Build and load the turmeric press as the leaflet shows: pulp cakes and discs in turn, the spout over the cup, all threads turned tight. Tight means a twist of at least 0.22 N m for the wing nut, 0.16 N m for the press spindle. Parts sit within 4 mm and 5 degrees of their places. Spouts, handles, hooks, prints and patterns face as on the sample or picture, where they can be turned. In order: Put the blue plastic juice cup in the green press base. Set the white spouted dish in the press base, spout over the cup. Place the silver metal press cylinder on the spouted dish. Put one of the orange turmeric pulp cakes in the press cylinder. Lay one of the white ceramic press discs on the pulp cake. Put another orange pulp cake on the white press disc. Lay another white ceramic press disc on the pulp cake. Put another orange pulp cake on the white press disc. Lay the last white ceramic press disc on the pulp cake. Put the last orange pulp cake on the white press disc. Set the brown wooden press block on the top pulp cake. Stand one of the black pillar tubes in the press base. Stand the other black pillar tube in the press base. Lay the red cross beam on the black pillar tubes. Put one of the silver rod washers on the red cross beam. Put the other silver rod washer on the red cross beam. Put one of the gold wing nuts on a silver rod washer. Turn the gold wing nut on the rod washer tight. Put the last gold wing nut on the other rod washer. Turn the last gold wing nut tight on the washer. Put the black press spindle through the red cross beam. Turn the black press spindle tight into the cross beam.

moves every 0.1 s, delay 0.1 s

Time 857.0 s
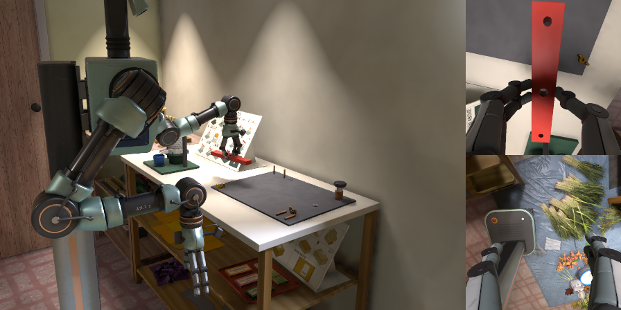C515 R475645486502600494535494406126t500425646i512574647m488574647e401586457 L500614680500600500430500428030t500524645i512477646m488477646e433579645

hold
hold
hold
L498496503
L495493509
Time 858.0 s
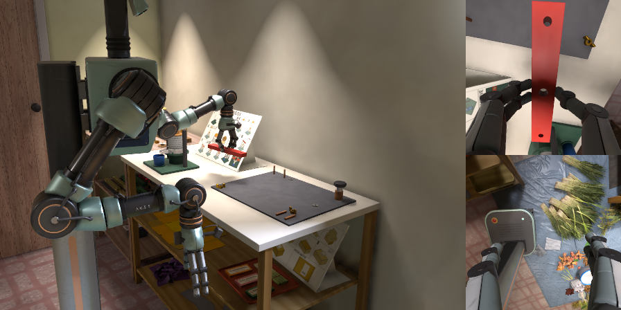C515 R475645486502600494535494406126t500425646i512574647m488574647e401586457 L493606696500600500428499431030t500524645i512477646m488477646e430571654

L476476540501503500500
L473476539501503499500
L471476537501503500500
L468474535501503500500
L467475532500503500500
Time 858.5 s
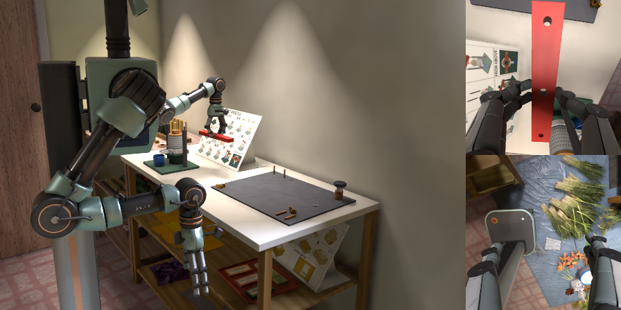C515 R475645486502600494535494406126t500425646i512574647m488574647e401586457 L479595717500600500424500435030t500524645i512477646m488477646e425559663

L464475532500503500500
L463475529500503500500
L462475526501503500500
L459475525501503500500
L458476521
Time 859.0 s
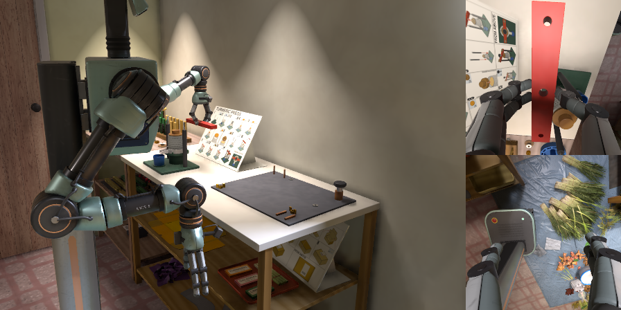C515 R475645486502600494535494406126t500425646i512574647m488574647e401586456 L459583734500600500420500439030t500524645i512477646m488477646e418547669

L457477519500502500500
L454480517500503501500
L453485515501503501500
L457491512501502500500
L463496509500502500500
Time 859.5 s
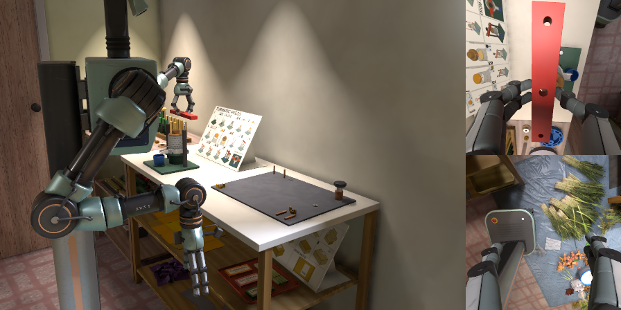C515 R475645486502600494535494406126t500425646i512574647m488574647e401586456 L438576743500600500418500443030t500524645i512477646m488477646e410539672

L479502503
L493505499
L500504498
L500500498
hold
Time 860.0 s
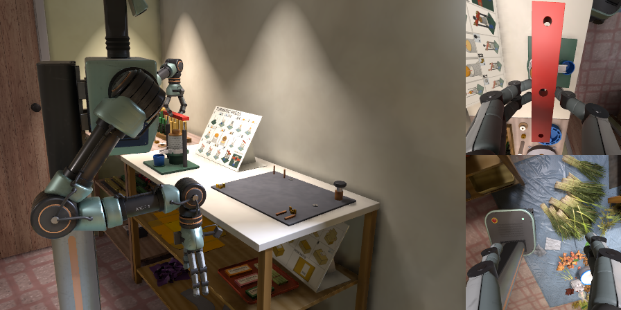C515 R475645486502600494535494406126t500425646i512574647m488574647e401586456 L431578746500600500417500444030t500524645i512477646m488477646e405538672

hold
hold
L499497498
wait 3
L499499497
L499501497
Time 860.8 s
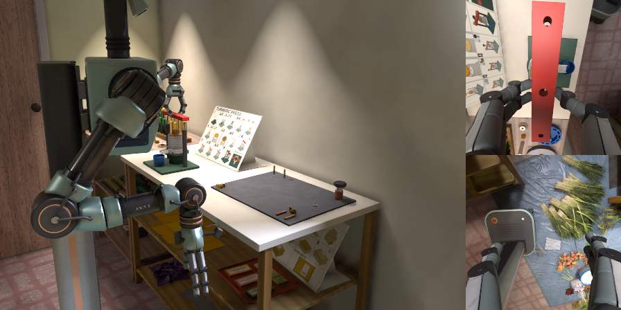C515 R475645486502600494535494406126t500425646i512574647m488574647e401586456 L431578746500600500417500444030t500524645i512477646m488477646e405538672

L499503498500501500500
L499503498
L500500498
L500498498
L499497498
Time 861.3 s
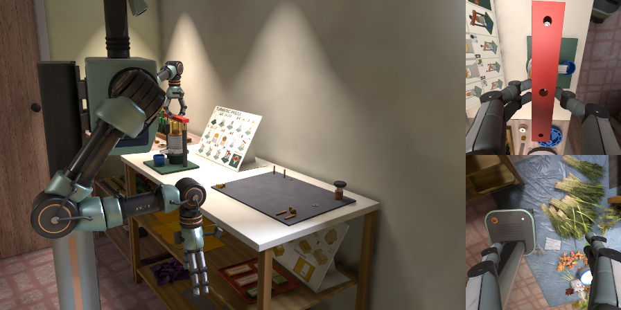C515 R475645486502600494535494406126t500425646i512574647m488574647e401586456 L431581746500600500417500445030t500524645i512477646m488477646e404539672

hold
L498497498
L498498497
L499498496
L500497496
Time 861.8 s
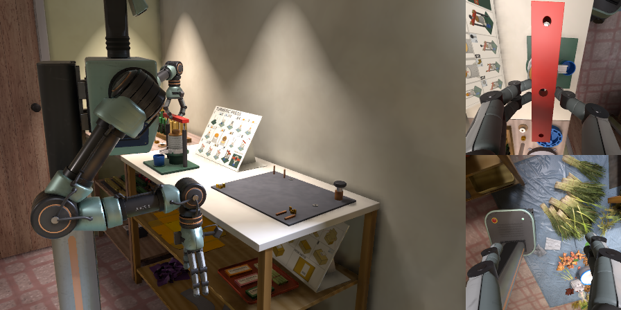C515 R475645486502600494535494406126t500425646i512574647m488574647e401586456 L430581745500600500417500444030t500524645i512477646m488477646e403539672

L501497497
L501497498
L501497499
L500498499
L499500498
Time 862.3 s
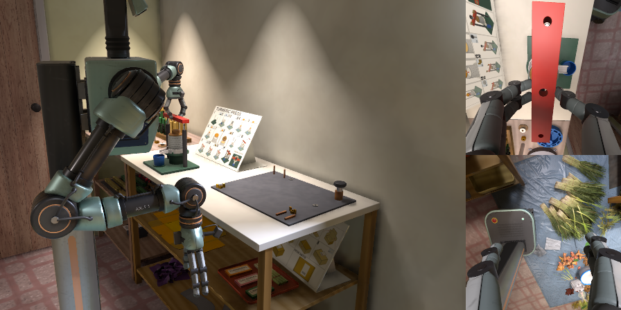C515 R475645486502600494535494406126t500425646i512574647m488574647e401586456 L431581746500600500417500445030t500524645i512477646m488477646e404539672

L498501497
L498500497
hold
hold
hold
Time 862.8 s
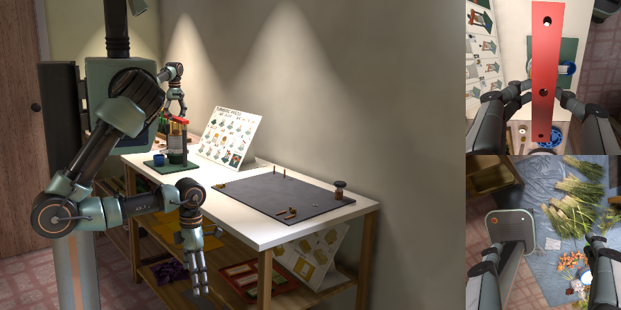C515 R475645486502600494535494406126t500425646i512574647m488574647e401586456 L431582745500600500417500444030t500524645i512477646m488477646e404539672

L499502498
L499507498
L499512498
L499515498
L500512498
L500508497
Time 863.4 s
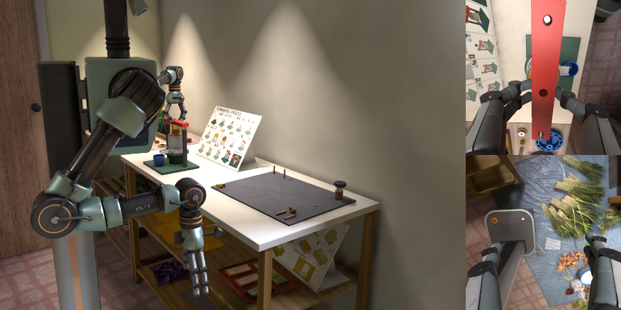C515 R475645486502600494535494406126t500425646i512574647m488574647e401586456 L430588745500600500417500444030t500524645i512477646m488477646e403541672

L500507497
L501507498500500500500
hold
hold
L501502498
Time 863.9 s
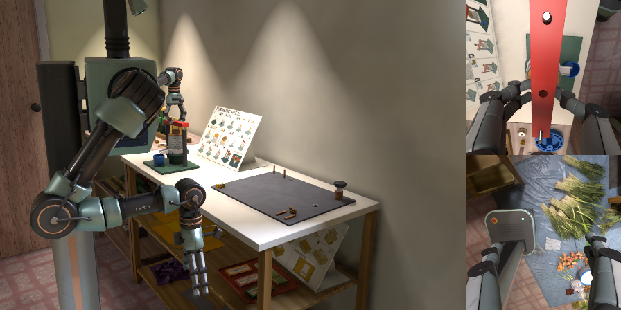C515 R475645485502600494535494406126t500425646i512574647m488574647e401586457 L430588745501600501417501444030t500523644i512476646m488477646e402541672

L500497498
L500495498501500501500
L500493497504500502500
L500492497506500503500
L500491497505500502500
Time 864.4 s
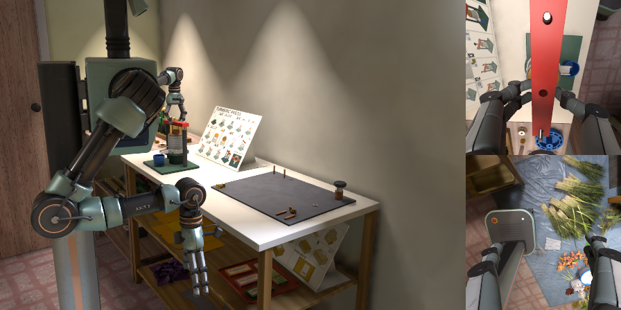C515 R475645486502600494535494406126t500425646i512574647m488574647e401586456 L430588745499600504417501444030t500524645i512476646m488476647e397541671

L500491497503500501500
L500491497
hold
L500492496501500500500
hold
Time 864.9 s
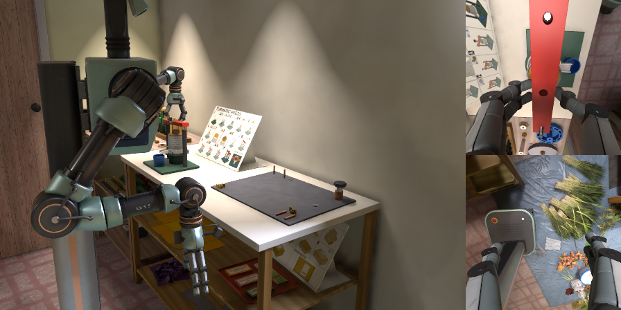C515 R475644486502600494535494406126t500425646i512574647m488574647e401586456 L431587745497600507417501444030t500524645i512477646m488477647e395540671

hold
L499498497
L499500497
L499501497
L499502497
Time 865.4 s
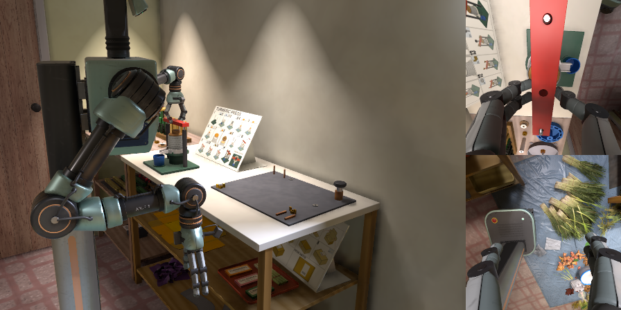C515 R475645486502600494535494406126t500425646i512574647m488574647e401586456 L431586745497600507417502445030t500524645i512477646m488477646e395540671

L499502497
hold
L499501497
hold
hold
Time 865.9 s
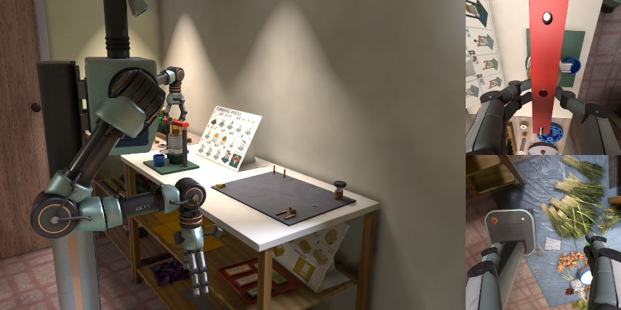C515 R475645486502600494535494406126t500425646i512574647m488574647e401586456 L430588745497600508417502445030t500524645i512477646m488477646e395540671

hold
Lt500488496i500510497m500510497
L499498497t500501500i500501500m500501500
Lt500502500i500499500m500499500
L500498497t500502500i500498500m500498500
L501498494t500503500i500497500m500497500
L504498491t500507500i500493500m500493500
L508497485499500499500t500506500
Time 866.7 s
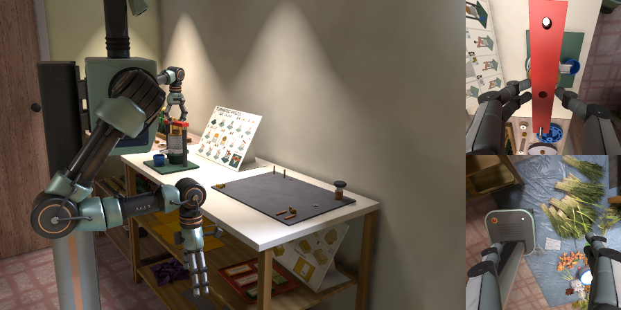C515 R475645485502600494535494406126t500425646i512574647m488574647e401586456 L431587743497600507417501444040t500529645i512472647m488472647e393540671

L512497480498500498500
L514497477497500499500
L515497476497500499500
L516497476497500498500
L514497477497501498500
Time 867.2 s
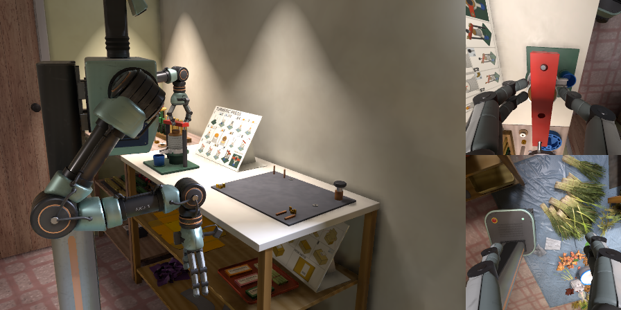C515 R475645485502600494535494406126t500425646i512574647m488574647e401586456 L439586732499600503417501444048t500533645i512468647m488468647e387532671

L510497483e495480501
Re499500501 L506498489498500499500e498484500
L503498494e500490500
L501499497e501494500
Le500498500
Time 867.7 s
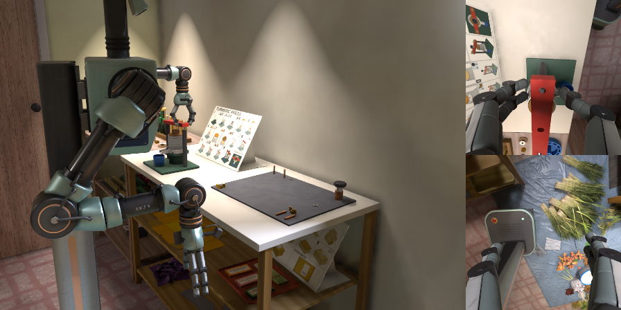C515 R475645485502600494535494406126t500425646i512574647m488574647e401586457 L442586727500600500417500445048t500533645i512468647m488468647e386524671

hold
hold
hold
Lt500496501i500505500m500505500
Re500500502 Lm500506500e500507500
L500498499t500495500i500505500e501511499
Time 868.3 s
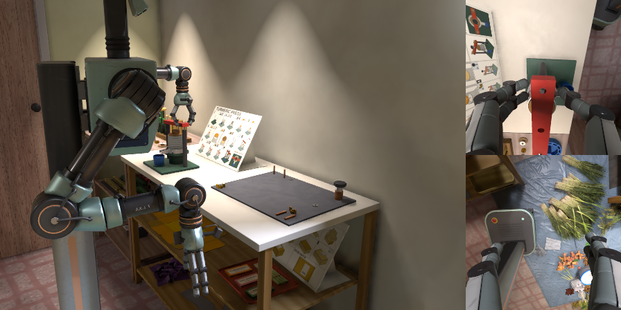C515 R475645485502600494535494406126t500425646i512574647m488574647e401586457 L442586727500600500417500445043t500530646i512471647m488471647e386525671

Lt500494500i500505500m500506500e501509499
Lt500494500i500505500m500506500
Lt500495500i500505500m500506500
Lt500499499i500501499m500502499
Lt500494498i500504499m500505498
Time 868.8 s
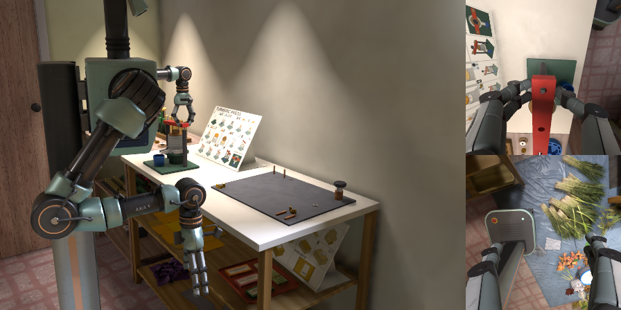C515 R475645486502600494535494406126t500425646i512574647m488574647e401586456 L443586727500600500417500445032t500525645i512475647m488476647e386527671

Lt500489496i500508497m500509497
Lt500486495i500511497m500511496
Lm500511497
L500500498t500487496m500511497
L500502498
L499504498
L499506498
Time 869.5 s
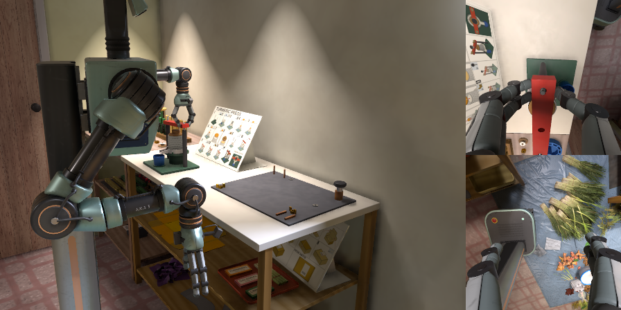C515 R475645485502600494535494406126t500425646i512574647m488574647e401586456 L443587727500600500417500445031t500524645i512476646m488476647e386528671

L499505499
L499505498
L499503498
L499501499
hold
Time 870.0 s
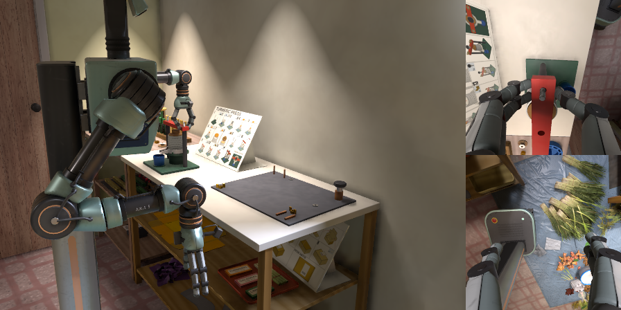C515 R475645485502600494535494406126t500425646i512574647m488574647e401586456 L443590727500600500417500445031t500524645i512476647m488476647e386531671

hold
Lt500491497i500508498m500509498
Lt500497499i500503499m500503499
Lt500501500i500499500m500499500
Lt500502500i500498500m500498500
Lt500503500i500497500m500497500
Lt500504500i500496500m500496500
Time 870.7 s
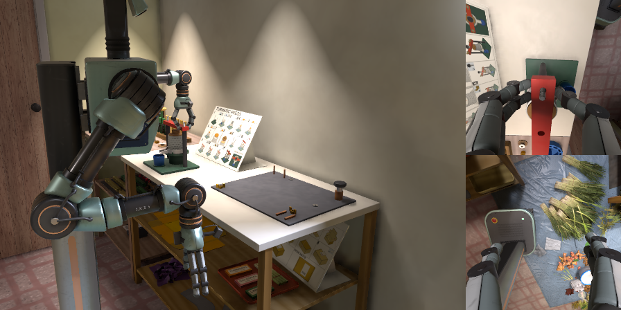C515 R475645485502600494535494406126t500425646i512574647m488574647e401586457 L442591727500600500417500445035t500526645i512474647m488474647e386531671

Lt500506500i500494500m500494500
Lt500505500i500496500
Lm500497500
hold
hold
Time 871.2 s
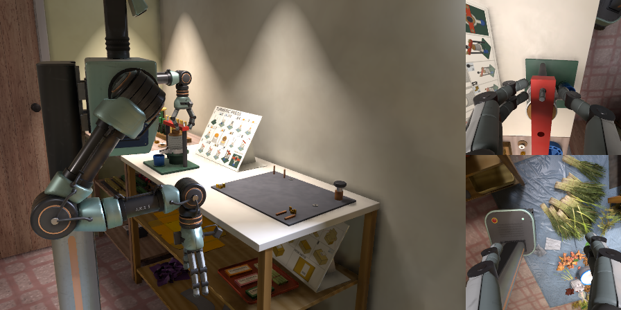C515 R475645485502600494535494406126t500425646i512574647m488574647e401586456 L443591727500600500417500445047t500532645i512468647m488468647e386531671

L499496500
L498492502
L495486505
L493480507
L493477509
L493479508
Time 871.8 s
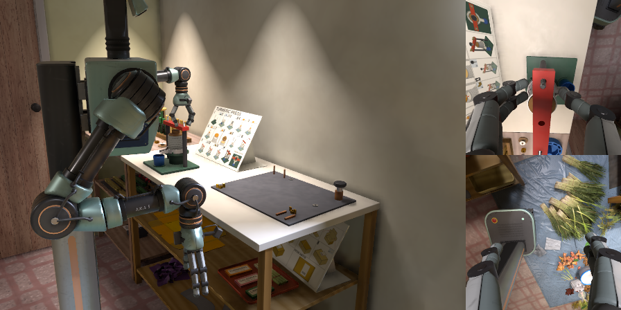C515 R475645485502600494535494406126t500425646i512574647m488574647e401586456 L440584730500600500417500445047t500532645i512468647m488468647e388534671

L495485505
L496490502
L498494500
hold
hold
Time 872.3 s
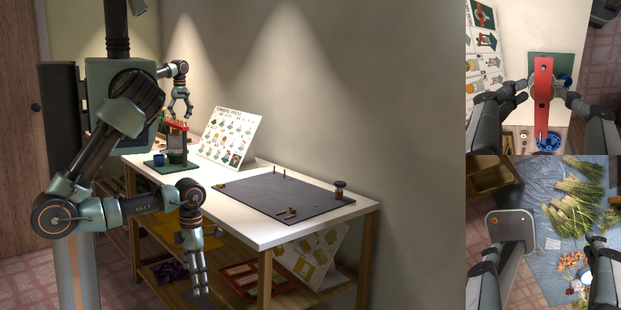C515 R475645485502600494535494406126t500425646i512574647m488574647e401586456 L439579733500600500417500445047t500532645i512468647m488468647e390535671

hold
hold
hold
L500499500
hold
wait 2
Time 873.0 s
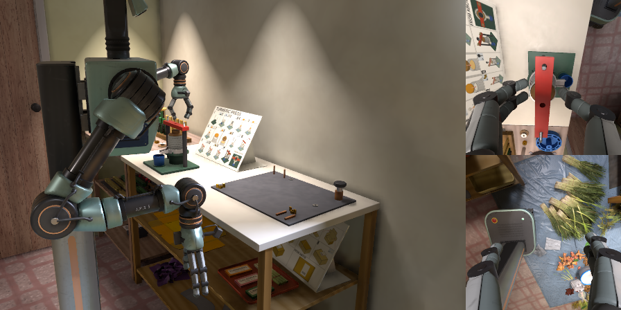C515 R475645485502600494535494406126t500425646i512574647m488574647e401586456 L439579733500600500417500445047t500532645i512468647m488468647e391536671

Lt500501501i500499500
Lt500507503i500494502m500494502
Lt500517504i500480503m500480503
Lt500533502i500469502m500469502
Lt500535498i500469499m500469499
Lt500524496i500479497m500479497
Lt500512497i500486497m500486497
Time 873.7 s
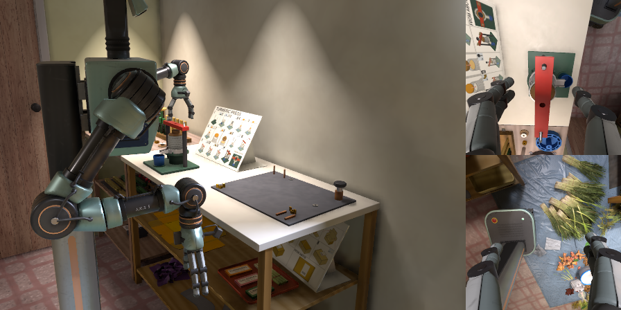C515 R475645485502600494535494406126t500425646i512574647m488574647e401586456 L439579733500600500417500445115t500568648i512436649m488436649e391536671

Lt500505498
hold
L501498498t500496500i500504500m500504500
L504498495500499500500t500488500i500512500m500512500
L509498491500498500500t500488500
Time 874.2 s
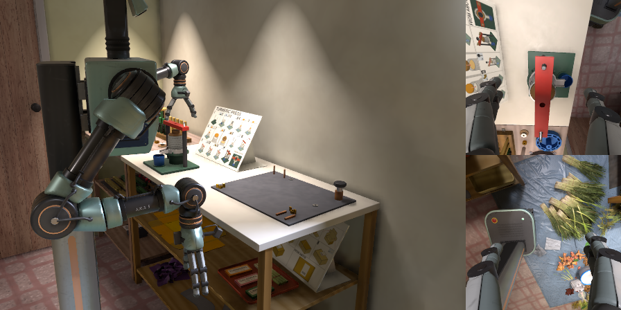C515 R475645485502600494535494406126t500425646i512574647m488574647e401586456 L439579733500600500417500445126t500572646i512429647m488429647e391536671

L519498484500496500500t500490499i500510499m500510499
L528500478500494500500t500493499i500510499m500510499
L534511474500492500500t500495500i500511500m500511500
L535521473500491500500t500495500i500512500m500512500
L529527476500492500500t500494500i500512498m500512498
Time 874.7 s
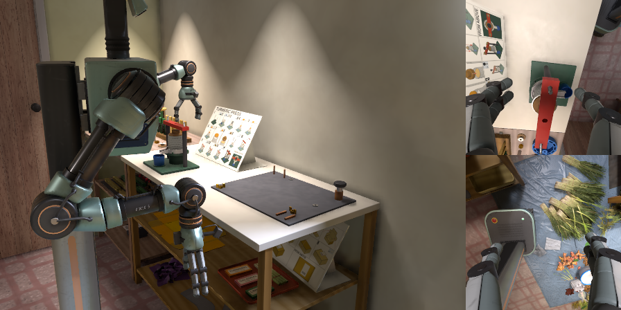C515 R475645485502600494535494406126t500425646i512574647m488574647e401586456 L450581725500600500422500438096t500558645i512445646m488445646e395542671

L522527482500493499500t500492500i500512494m500512494
L514520488500495499500t500492500i500513488m500513488
L508512492500497500500t500491499i500512486m500513486
L504505495t500491495i500511490m500511490
Lt500491492i500510495m500510495
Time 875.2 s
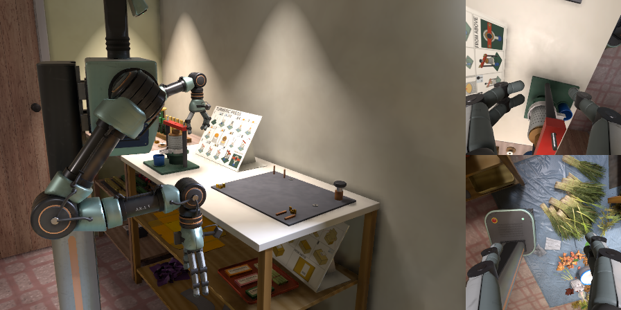C515 R475645486502600494535494406126t500425646i512574647m488574647e401586457 L461593716500600500429500429062t500546645i512468633m488468633e401553668

Lt500490488i500503498m500502498
Lt500488488i500504499m500504499
Lt500490492
L499498499t500493496
Lt500495499
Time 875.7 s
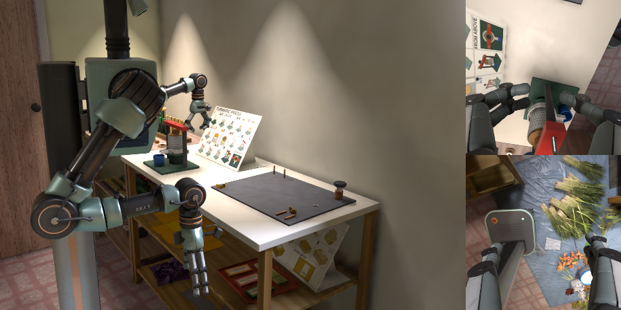C515 R475645485502600494535494406126t500425646i512574647m488574647e401586457 L462593716500600500429500429038t500529630i512475630m488475630e401553668

L499498499t500503503i500503499m500503499
Lt500498500i500501500m500501500
hold
Lm500499501
hold
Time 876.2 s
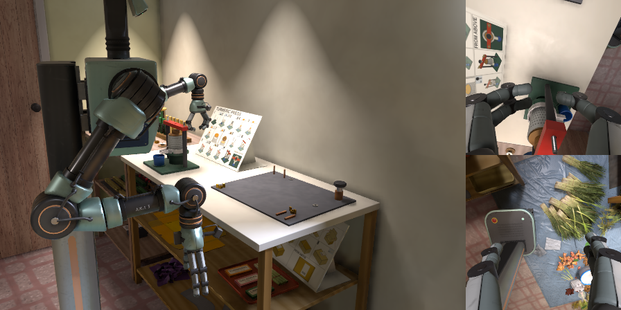C515 R475645485502600494535494406126t500425646i512574647m488574647e401586457 L461593716500600500429500429033t500526630i512477630m488477630e401553668

Lt500499500 B501500496
B502501485
B504502470
B506503455
B507503443
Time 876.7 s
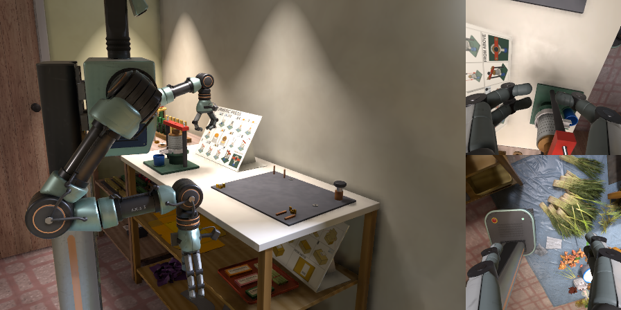C515 R472644482502600494527494404126t500425646i512574647m488574647e396586459 L477593713500600500424500435032t500525630i512477630m488476631e413553670

B508504434
B509504431
B510504429
B509504433
B508503440
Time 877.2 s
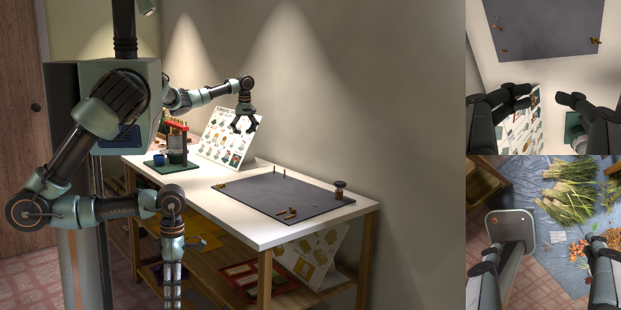C515 R462645471500600494502494400126t500425646i512574647m488574647e382586467 L525593693500600500410500456032t500525630i512477630m488476631e452553668

L498498499 B506503451
B504502466
B502501480
hold
hold
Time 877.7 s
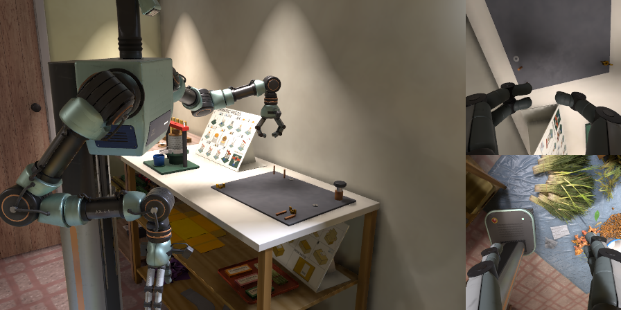C515 R456645467500600494491494401126t500425646i512574647m488574647e377586472 L543593681500600500406500467032t500525630i512477630m488476631e468553664

hold
hold
hold
hold
hold
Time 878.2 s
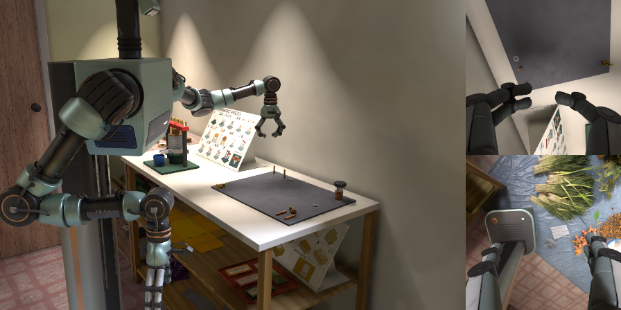C515 R456645467500600494491494401126t500425646i512574647m488574647e377586472 L543593681500600500406500466032t500525630i512477630m488476631e468553664

L501501495500499500500
L504504489500498500500
L509509480500495500500
L513514471500493500500
L518520462500492500500
L522523457501490500500
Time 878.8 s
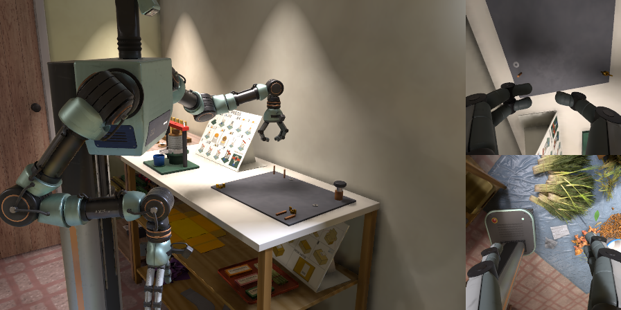C515 R456645467500600494491494401126t500425646i512574647m488574647e377586472 L548599671500600499409500459032t500525630i512477630m488476631e473562656

L522524456501489500500
L523524455500489500500
L522523456500490499500
L521523456500490499500
L522524455500490500500
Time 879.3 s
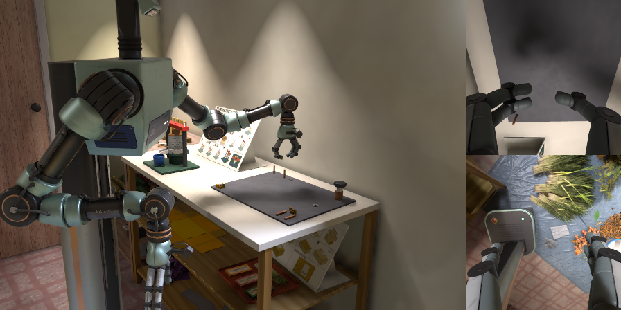C515 R456645467500600494491494401126t500425646i512574647m488574647e377586473 L560612648500600500419500442032t500525630i512477630m488476631e485575637

L522524456500490500500
L522524456501490500500
L522523456501490499500
L522524455500489499500
L521523457500489499500
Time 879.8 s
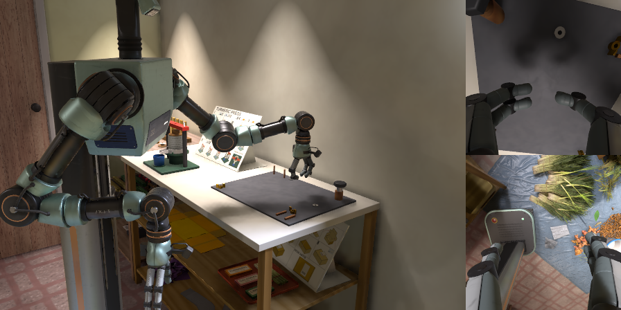C515 R456645467500600494491494401126t500425646i512574647m488574647e377586473 L572625626500600500430500429032t500525630i512477630m488476631e494579619

L519521461500491500500
L516517468500493500500
L511511478500495499500
L505505488500497499500
L502502495
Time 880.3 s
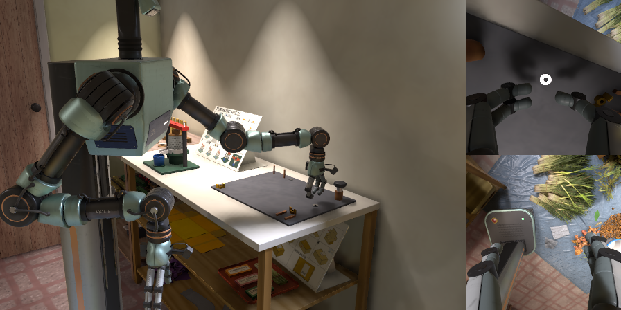C515 R456645466500600494491494401126t500425646i512574647m488574647e377586473 L581635608499600500442500419032t500525630i512477630m488476631e502575604

L501500498
hold
hold
hold
L498503500
L498508500500499500500
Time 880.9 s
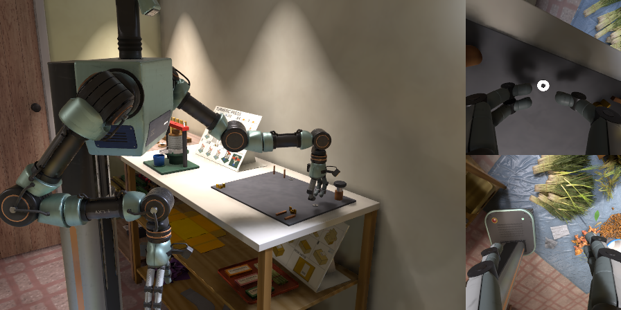C515 R456645467500600494491494401126t500425646i512574647m488574647e377586472 L582636606500600500442500418032t500525630i512477630m488476631e502574603

L498514500
L499516500
L499514500
L499508500
hold
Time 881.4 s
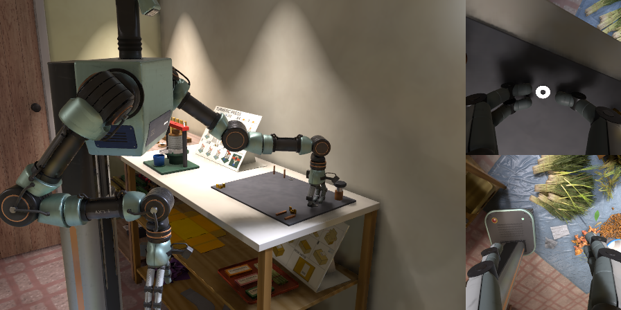C515 R456645467500600494491494401126t500425646i512574647m488574647e377586472 L582644606500600500443500418032t500525630i512477630m488476631e503574602

L499500500
hold
hold
Lt500496500i500504500m500504500
Lt500495500m500505500
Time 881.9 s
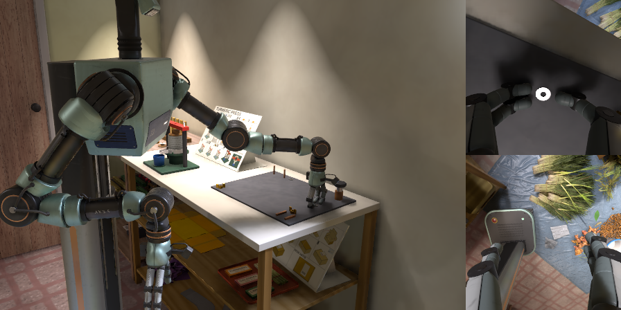C515 R456645467500600494491494401126t500425646i512574647m488574647e377586472 L582644606500600500443500418031t500525629i512477630m488477630e503573602

Li500504500
Lt500497500i500504500m500505500
Lt500498500i500504500m500505500
Lt500497500i500504500
Lt500497500i500504500m500505500
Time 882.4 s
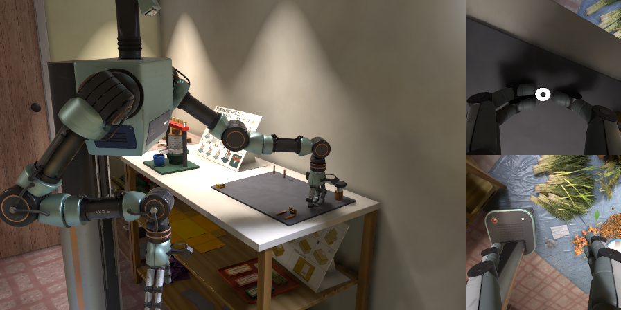C515 R456645467500600494491494401126t500425646i512574647m488574647e377586472 L582644606500600500443500418019t500519629i512483630m488484630e503573602

Lt500496500i500504500m500505500
Li500504500
Lt500496500i500504500m500504500
Lt500501500i500499500m500505500
Lm500505500
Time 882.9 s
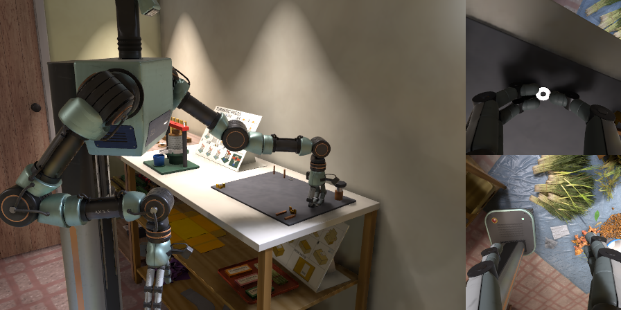C515 R456645467500600494491494401126t500425646i512574647m488574647e377586472 L582644606500600500443500418013t500517630i512486631m488488631e503573602

Lt500499500i500501500m500501500
Lt500496499i500503499m500500499
Lt500495498m500500499
L499498499i500504498
L499495500
